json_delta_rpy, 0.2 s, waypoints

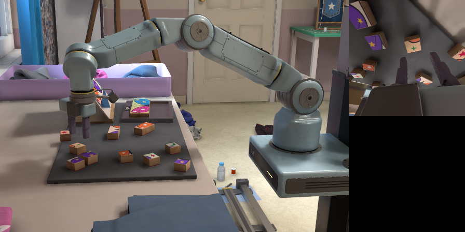R 718 154 69, 0 0 -100, 70 -71 0, 44. Camera 625 1346 482, -12 -95 -30, -99 12 1

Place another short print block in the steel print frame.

{"arm": {"position": {"x": 5.7, "y": 13.4, "z": -10.0}, "rotation": {"roll": -0.1, "pitch": -0.4, "yaw": 1.3}}}
